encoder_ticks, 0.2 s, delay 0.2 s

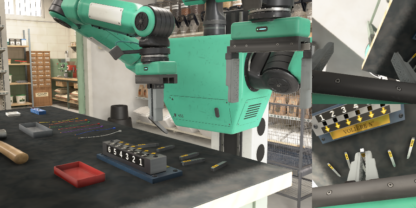R joints 118 4 -102 100 -65 75 -74, 452 112 106, 2 3 -100, -27 -96 -4, 7. L joints 135 67 -118 110 110 -98 40, 494 396 168, 0 0 -100, 0 -100 0, 110. Torso joints 496. Camera 1007 636 226, -72 -68 -12, -69 73 -1
3390,2096,891,3188,1310,2900,1207,7,3583,2815,709,3296,3299,931,2498,110,496

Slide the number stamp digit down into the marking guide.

3476,2047,845,3203,1191,2894,1252,0,3582,2815,709,3296,3299,932,2498,110,497
